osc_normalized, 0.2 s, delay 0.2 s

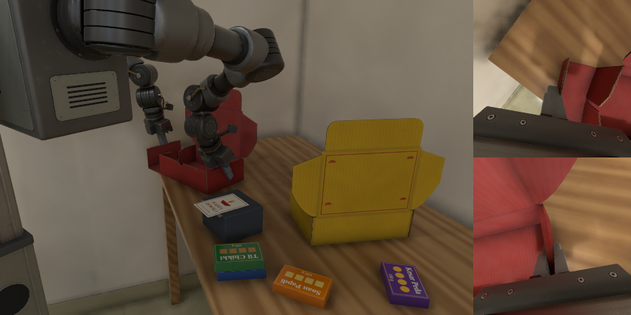R 540 -71 41, 50 -6 -86, -10 -99 0, 9. L 575 270 56, 26 -2 -97, -10 -99 -1, 0. Base. Camera -267 -739 475, 74 58 -34, 62 -79 0

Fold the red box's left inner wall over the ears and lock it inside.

[0.000, 0.000, 0.000, 0.000, 0.000, 0.000, 0.99, 0.000, -0.025, -0.019, 0.000, 0.000, 0.000, 1.00, 0.000, 0.000, 0.000]
